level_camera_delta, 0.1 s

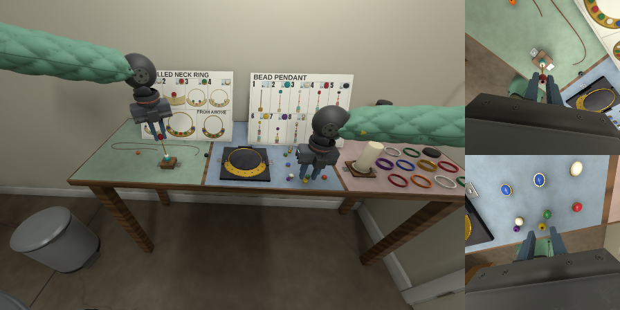R 258 448 406, 0 100 0, 100 0 -7, 30. L -251 349 501, 0 100 0, 89 0 45, 16. Head 7 41. Camera 488, 0 66 75, 100 0 0

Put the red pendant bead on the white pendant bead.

R500500500 L501507499500500500494
